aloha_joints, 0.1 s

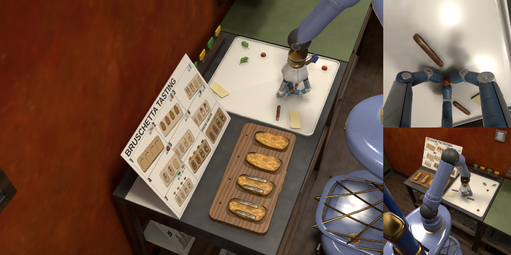R joints 12 31 5 122 -7 27 -122, 442 -51 10, 0 0 -100, -50 87 -1, 14, tips 0 -17 131, 12 7 131, -13 8 131. Torso joints 505. Base. Camera 186 1116 1309, 31 -54 -78, -90 -43 -7
[0.211, 0.546, 0.094, 2.131, -0.117, 0.463, -2.121, 0.10, 0.000, -0.017, 0.131, 0.012, 0.007, 0.131, -0.013, 0.008, 0.131, 0.505, 0.000, 0.000, 0.000]

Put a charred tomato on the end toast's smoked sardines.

[0.220, 0.513, 0.102, 2.131, -0.112, 0.498, -2.127, 0.00, 0.000, -0.012, 0.129, 0.006, 0.003, 0.128, -0.008, 0.005, 0.128, 0.505, 0.000, 0.000, 0.000]
